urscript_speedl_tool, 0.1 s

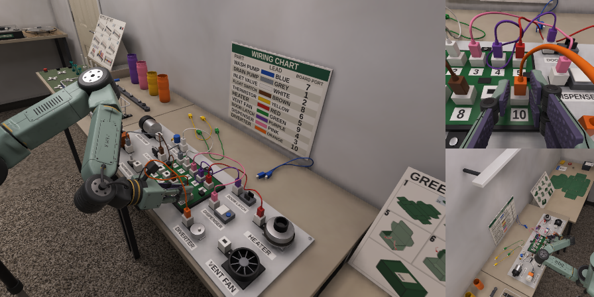R -102 526 548, 68 47 57, 65 -3 -76, 26. Base. Camera 1450, 2 57 82, 100 -3 0

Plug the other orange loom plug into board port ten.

speedl(in_tool([0.000, 0.000, 0.000, 0.00, 0.00, 0.00]), a=5)
rq_move(196)
set_base([0.000, 0.000, 0.00])
